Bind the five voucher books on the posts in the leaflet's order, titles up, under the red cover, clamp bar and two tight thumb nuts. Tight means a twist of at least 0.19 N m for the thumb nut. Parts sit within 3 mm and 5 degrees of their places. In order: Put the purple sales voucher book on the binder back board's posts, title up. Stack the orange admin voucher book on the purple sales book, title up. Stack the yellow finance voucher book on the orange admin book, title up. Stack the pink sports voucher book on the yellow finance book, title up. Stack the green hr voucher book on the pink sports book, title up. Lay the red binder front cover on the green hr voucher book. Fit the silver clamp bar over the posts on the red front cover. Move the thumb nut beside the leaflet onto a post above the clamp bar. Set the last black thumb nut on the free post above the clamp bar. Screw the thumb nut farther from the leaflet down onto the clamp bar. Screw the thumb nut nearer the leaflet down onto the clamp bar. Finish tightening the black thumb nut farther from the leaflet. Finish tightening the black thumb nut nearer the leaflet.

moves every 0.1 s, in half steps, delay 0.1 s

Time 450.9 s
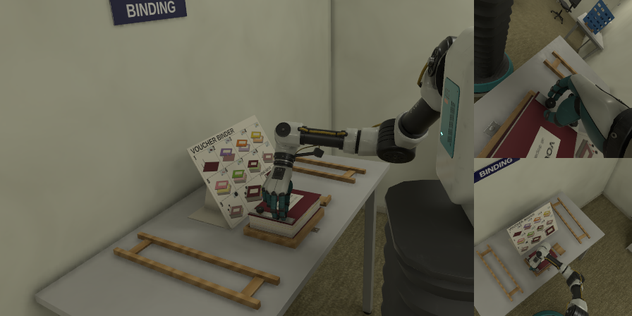C520 R524649525500600500455500411030t515524625i524569625m506570625r490540566l479540559e599593507

hold
Rt500510500i500490500m501491500
R499496496500502498500t500505499i499498500m500498500
Rt501516496i499493498m500493498r500500498l500500499
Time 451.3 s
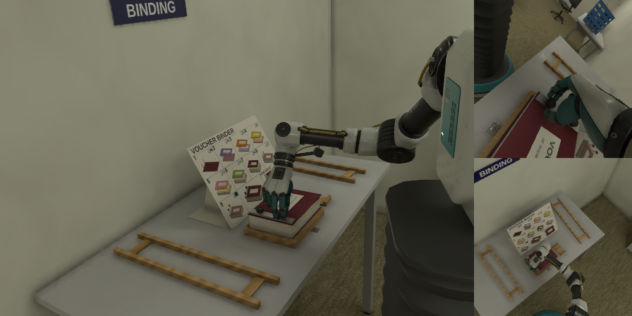C520 R524649525500600500455500411022t515529625i524565626m506566626r490540566l479540559e599593507

Rt503524490i498489495m499489494r500500497l500500497
Rt504531486i498484494m499485493
R499496498t503529487r500500497l501501498
Rt503530487i497483495m500485494r500500497l501501498
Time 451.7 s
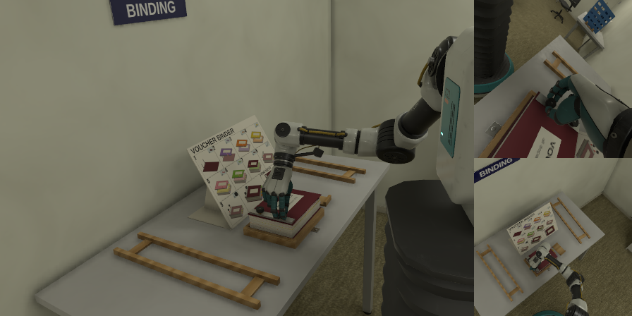C520 R524649525501600500454500411016t516534623i524564625m505564624r490540563l478540556e599593507

R499494498502502500500l501501498
R499496498502506500500t503530486i497483494r500501497l500500498
R500496498500512500500l500500498
R500496498500526500500
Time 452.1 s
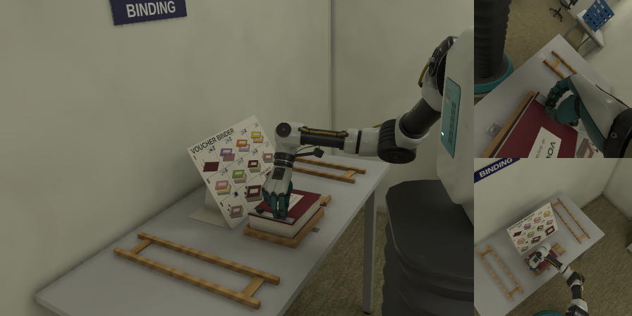C520 R524649524501600500452501412016t515533623i524563625m506564624r490541559l479541554e599593507

R500496498500540500500r500501497l500501498
R500496498502548500500
R500496500501550502500
R498496500501550502500
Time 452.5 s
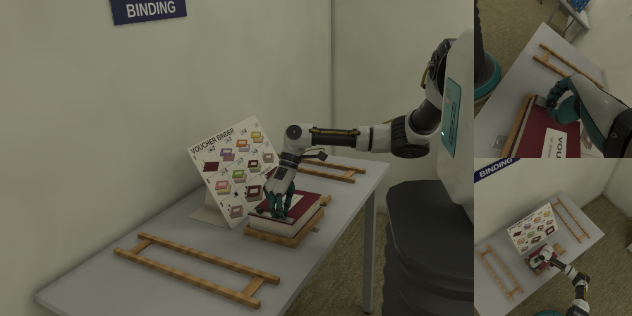C520 R524649524501600500430501429015t510534623i524562625m506565625r490542556l478542552e608591509

R498496501500550500500t511530486i497486495m499483492r500501499l500500499
R498496501502550500500
R497496503502546500500t514530486m498481492
R497496503502530500500
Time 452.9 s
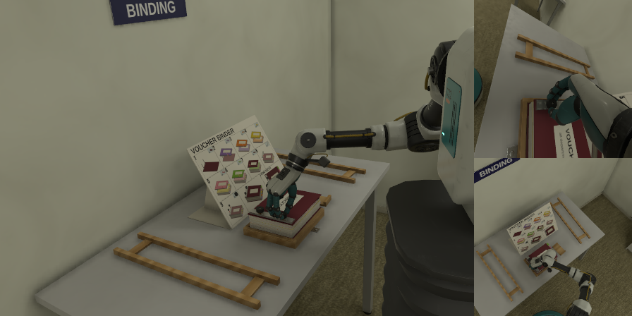C520 R524649524500600500410500457015t508534623i524561624m507566625r490543556l478542551e618588510

R497496503502514500500t515530486
hold
Rt515530486i497485494m501484493
hold
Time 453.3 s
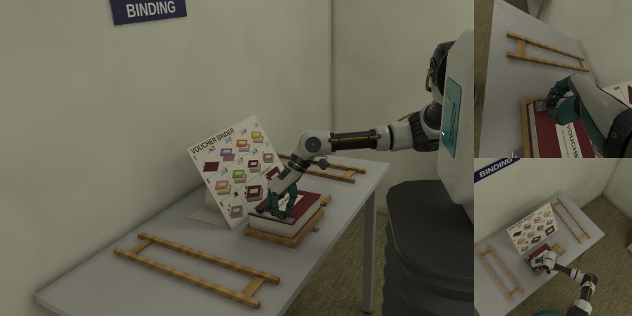C520 R524649524500600500406500465014t510534623i524562625m504564625r490543556l478542551e621588510

R498496501502508499500
R498496500502520499500
R500496500500528500500t515531485
R500496500500530500500
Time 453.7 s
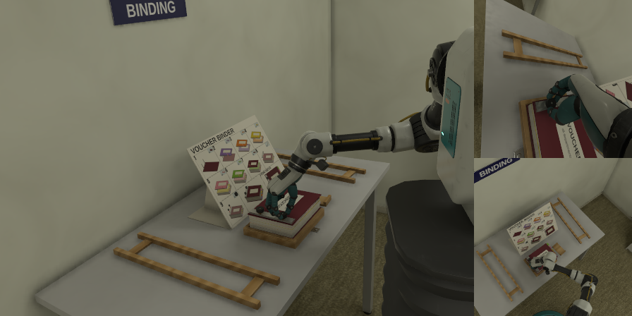C520 R524649524500600500404501473014t510534623i525562625m505564625r490543556l478542551e621588509

R500496500502530500500
R499496498502530500500t515530485i495483493
R499496498500526500500
hold
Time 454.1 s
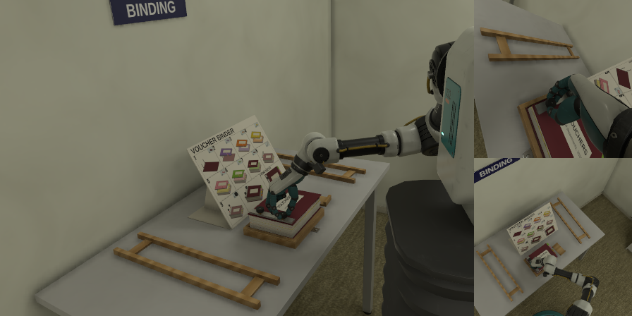C520 R524649524500600500400500492014t511534623i525563625m505564625r490543556l478542551e625590507

hold
hold
R500496500502502499500t508516495i498491497m501492497
Rt500501500i500499500m500499500
Rt500498500i500502500m500502500
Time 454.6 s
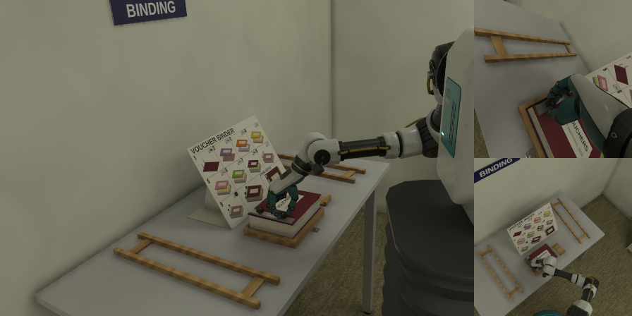C520 R524649524500600500400500496016t512534623i524564625m505564625r490543556l478542551e625591506

R500496500500502500500t500496500i499504500m499504500
Rt502493500i499505500m500506500r500499502l500499501
Rt503492501i499505500m501504500r500498506l501498505
R499498496t503495501m502501500r500499504l501499504
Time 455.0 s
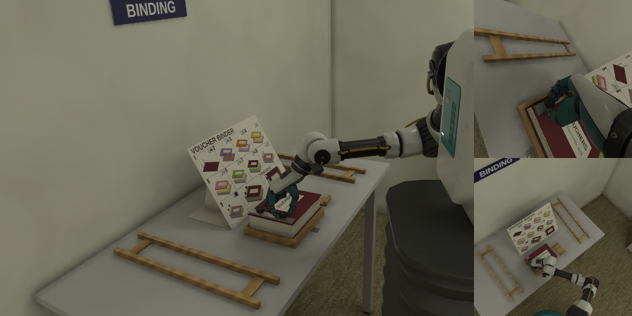C520 R524648524500600500400500497027t512527623i524569625m504570625r490542557l478541551e625591506

R499498496500498500500i500499500r500499503l501498504
R499498498500486500500i500498500r500499505l500499504
R500498498500468500500
R500498500500448498500r500500504l500501503
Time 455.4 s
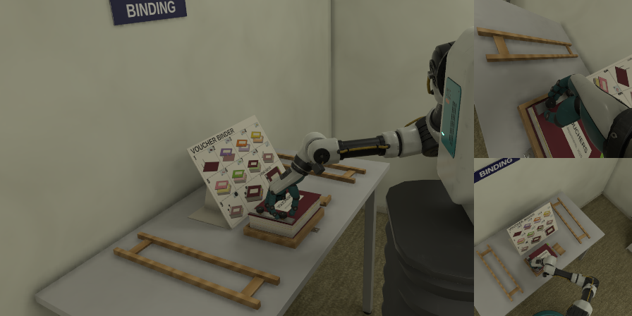C520 R524649524500600500401500490031t514524624i524569625m506570625r490540563l478539557e625590507

R500498500500436498500l501500502
R497496497500440500500
R499492498500454500500t501499500i500502500m500501500
R500484498498476500500
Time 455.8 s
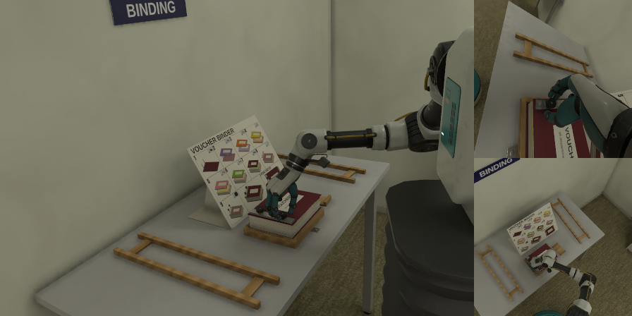C520 R524649524500600501413501452030t514524624i524569625m506570625r490540566l479539560e619588510

R499474498498490500500
R491464502500492500500
R483464510500484500500
R470476522500476500500
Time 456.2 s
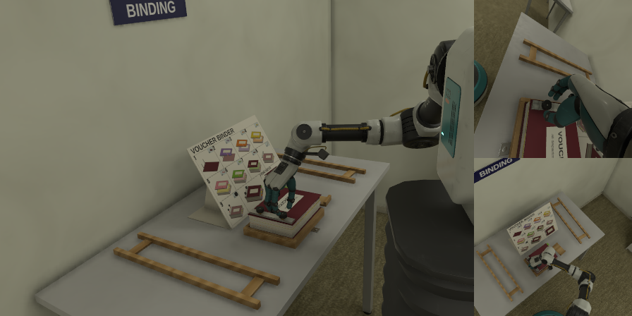C520 R523643525500600500418501443033t515523624i524571625m506571625r490540566l479539560e616586512

R461490526500468500500
R457496525500464498500
R457498527500462498500
R459498527502462500500
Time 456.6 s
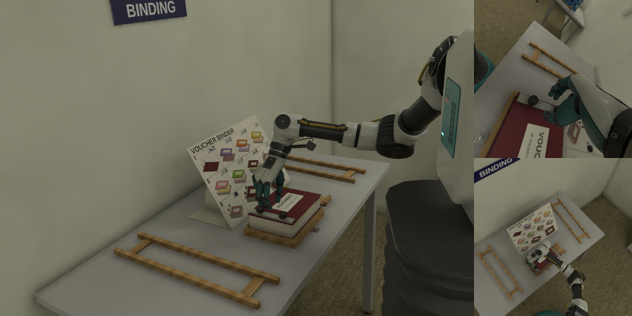C520 R515642530501600500433501425033t515523624i524571625m506571625r490540566l479539560e599590509

R461498524502464500500
R469508517500472500500
R479522509500482498500
R493528504502490499500
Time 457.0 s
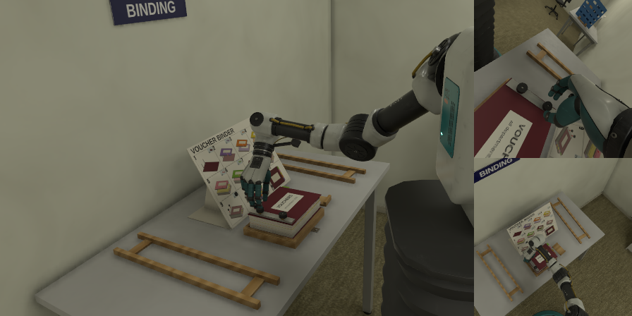C520 R508644535500600500452500412033t515523624i524571625m506571625r490540566l479539560e576587505

R500524500
R504514499
hold
hold
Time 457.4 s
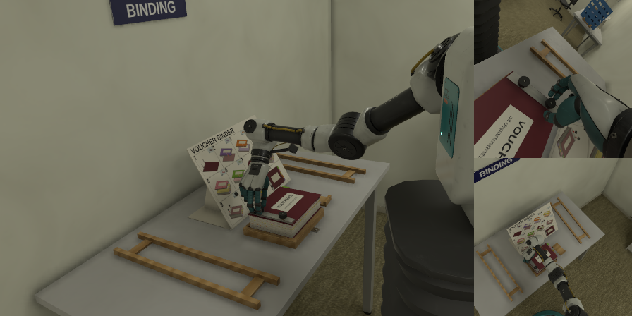C520 R507649536501600501455501411033t515523624i524571625m506571625r490540566l479539560e568585503

hold
R501496496
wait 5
R505494495
hold
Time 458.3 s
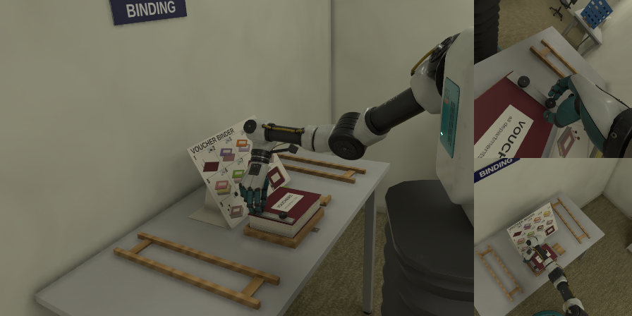C520 R507649536501600501455501411033t515523624i524571625m506571625r490540566l479539560e568585503

hold
hold
R501498496500500502500t500506500i500494500m500494500
R499498498498500501500t500512500i500488500m500488500
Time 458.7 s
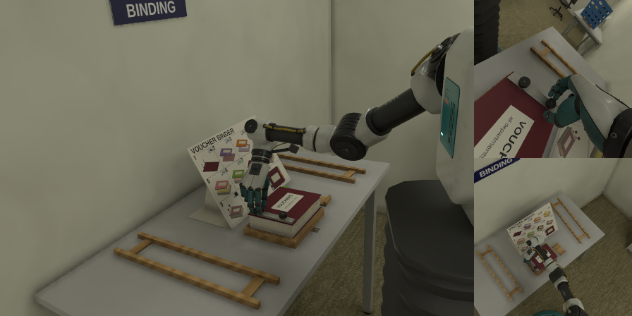C520 R507648536501600501454501411033t515523624i524571625m506570625r490540566l479539560e569585503

Rt500509500i500491500m500492500
Rt500507498i499498499m500498498r500500499l500500499
Rt502519492i498493496m499493495r500500497l500500498
Rt503531486i498486494m499487493l501500497
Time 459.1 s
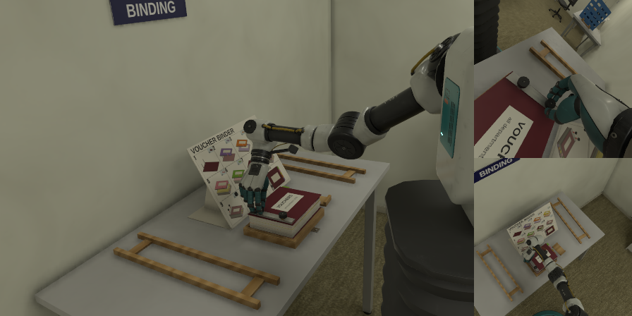C520 R507649535500600500455500411019t515530624i524565626m506565625r490540565l479539559e568584503

Rt504530486i498484494m499485493r500500497
R501494496500502502500t503530486i497482494m500483493r500500497l501501497
R501494494501506502500t503530487r500500497
R501494496502512500500r500500497l500500498
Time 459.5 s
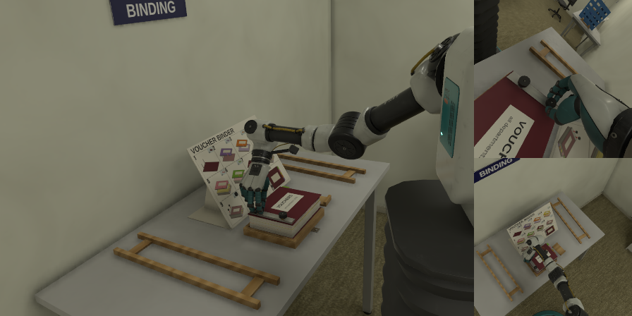C520 R507649536500600499454499411016t516533623i524564625m506564624r490540561l479539556e568585503

R503494497500526500500r500500497l500500498
R502494499500538500500
R503494497500542500500t503531486r500501498l500501498
R503494497500544500500
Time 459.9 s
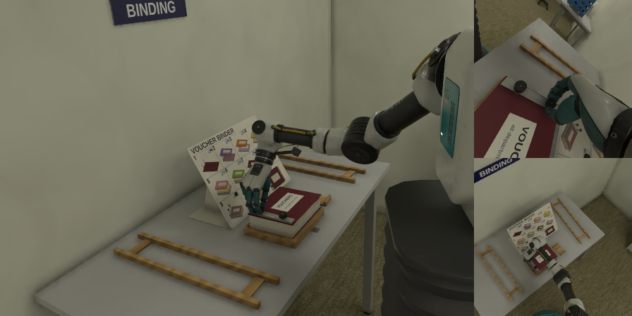C520 R507649535500600500437500422016t514533623i523563625m506564625r491540558l479540553e577589504

R500494498500544500500
R500494498500544502500t509531486i498485494r499501499l500501499
R500494500501544502500
R500494500502546500500
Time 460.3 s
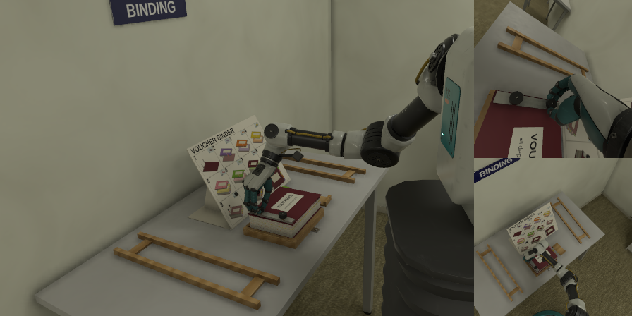C520 R507649535500600499416499445015t510533623i524562624m507564625r490541557l479541552e589593505

R500494500500546500500t512531486i497486495r500501499l500501499
R502494500500542500500
R502494500502526500500
hold
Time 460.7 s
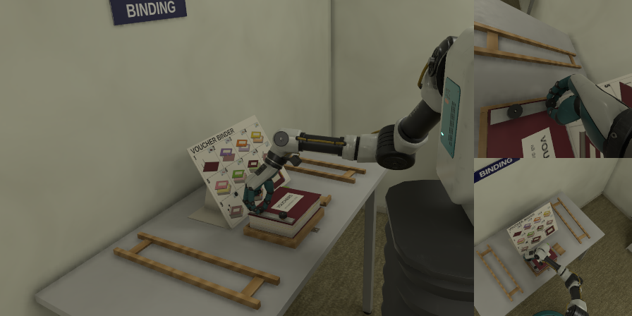C520 R507649535500600499404499472015t511533623i525562625m507564625r490542556l478542551e598596504

Rt513531486i496485494m498482492r500501500
hold
hold
R500494498500508498500
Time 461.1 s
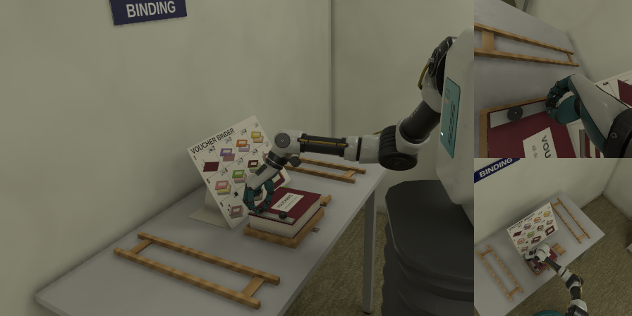C520 R507649535499600500404499474015t513533623i524563625m504563625r490543556l478542551e599596504

R500494498500518498500
R500496498500526498500i497483494m501485493
R503496497502530499500
R503496497502530500500
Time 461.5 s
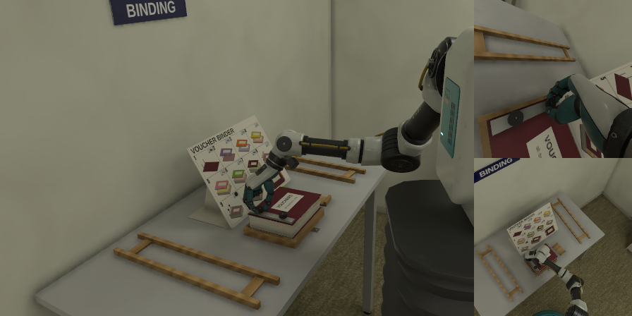C520 R507649535501600500401501486015t514533623i525563625m505563625r490543556l478542551e600597503

R503496497500530500500
R500496498500530500500
R500496498500532500500
R500496498500524500500
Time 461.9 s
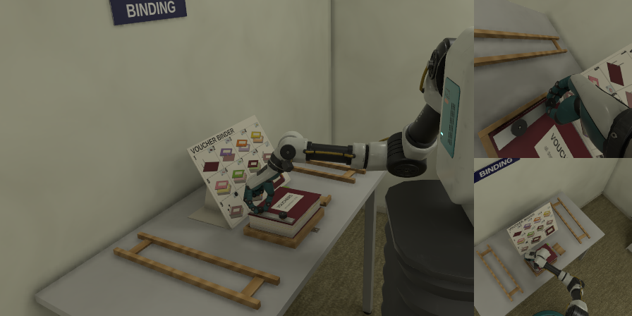C520 R507649535500600500400500507015t514533623i525562625m505564625r490543556l478542551e603600500

R500496498500512500500
hold
hold
R502496499502504499500
R503496497502514499500
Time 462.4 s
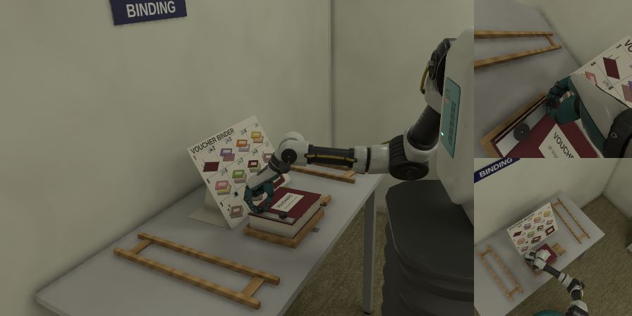C520 R507649535500600499401500515015t514533623i525562625m505564625r490543556l478542551e604601498

R501496496502524500500t510531485i495483493m500483492
R501496496500528500500
R502494499500530500500
R502496499500532500500
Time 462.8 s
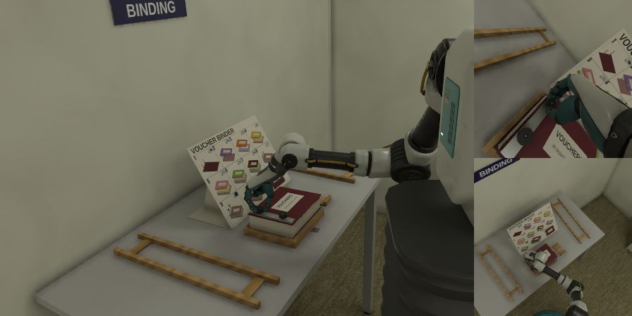C520 R507649535500600500404500528015t514533623i523563625m505564625r490543556l478542551e604603496

R502496499502530500500
R500496498502530500500
R500496498500530500500
R502496499500520500500
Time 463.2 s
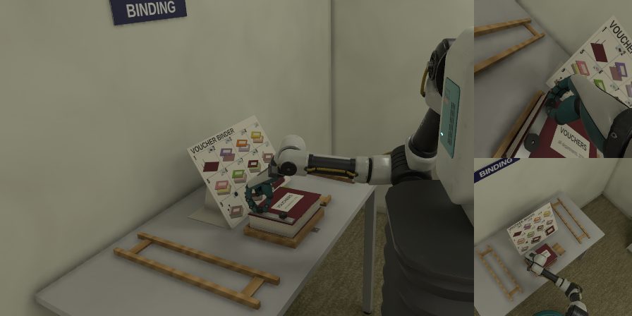C520 R507649535500600500412500547015t514533623i523563625m505564625r490543556l478542551e602606491

R502496499
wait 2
Rt506517494i499491497m500491496
Rt500499500i500499500m500499500
Rt500498500i500502500m500502500
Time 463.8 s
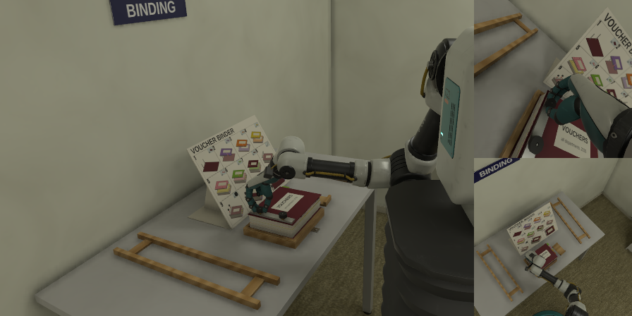C520 R507649535500600500416499554016t514533623i524563625m505564625r490543556l478542551e602607489

Rt500496500i499504500m500504500
Rt501493500i499506500m500506500r500499502l500499501
R500496498500502500500i500506500r500500504l501497503
Rt501496501m501501500r500499504l500499504
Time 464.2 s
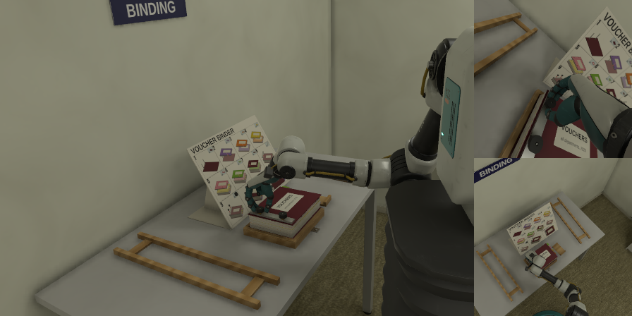C520 R507649535500600500416500555028t514527624i523569625m505570625r490543557l478541551e602607489

R499496496500498500500i501499500l500499503
R499498496500480500500r500497504l500499505
R500498498500460500500i500498500r500498504
R502496500500436500500r500499505l501500504
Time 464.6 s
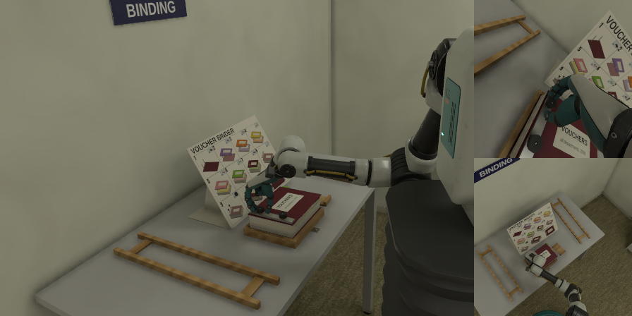C520 R507649534500600500412500547031t515524625i524570625m506570625r490540562l478539557e602607490

R502496499500420500500r500500502l501500502
R500496498500414500500r500500502
R499494498500410500500
R499496498498410500500
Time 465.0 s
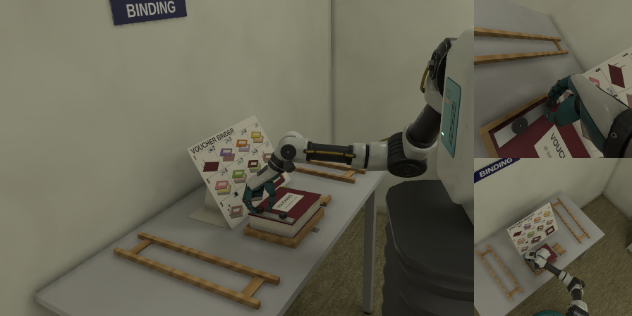C520 R508649535500600501400500494031t515524625i524570625m506570625r490540566l479539560e603600500

R498496500498410500500
R499496498498408500500
R499494498500408500500
R501494496500418500500
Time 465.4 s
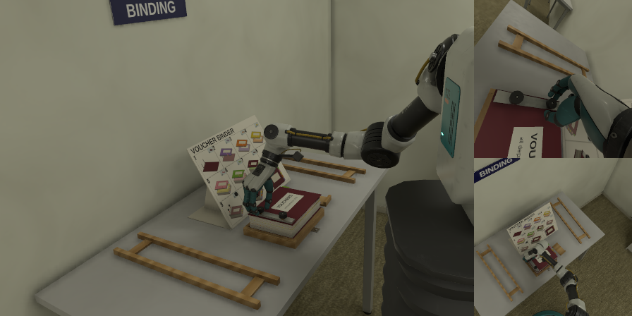C520 R507649535500600501424501435030t515524625i524570625m506570625r490540566l479539560e589593504

R501494494498438500500
R501494494498462500500
hold
R505496497502496499500
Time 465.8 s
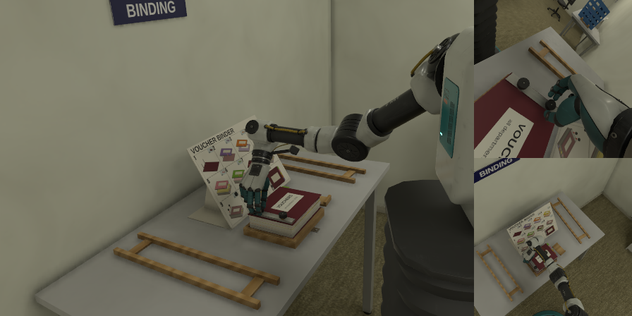C520 R507649535499600500455499411030t515524625i524570625m506570625r490540566l479539560e570586503

hold
hold
hold
hold
hold
